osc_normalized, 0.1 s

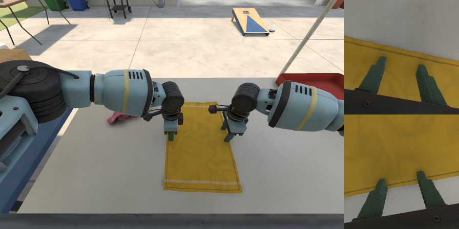R 501 -227 31, 0 0 -100, 100 -1 0, 48. L 505 4 32, 0 0 -100, 100 -1 0, 48. Base. Head 0 50. Camera 190 0 528, 64 0 -77, 0 -100 0

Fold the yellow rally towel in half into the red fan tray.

[0.000, 0.000, 0.000, 0.000, 0.000, 0.000, 0.13, 0.000, 0.000, 0.000, 0.000, 0.000, 0.000, 0.12, 0.000, 0.000, 0.000, 0.000, 0.000]
